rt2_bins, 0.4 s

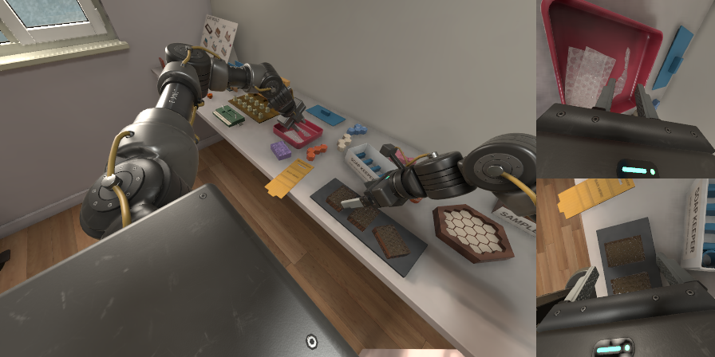R 510 151 80, 1 54 -84, 100 -2 0, 101. L 671 535 50, 62 -1 -79, 79 -2 62, 35. Base. Camera 100 61 522, 42 51 -75, 77 -64 0

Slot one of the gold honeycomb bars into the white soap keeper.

0 128 128 128 128 128 128 21 128 128 128 127 129 128 103 128 128 128
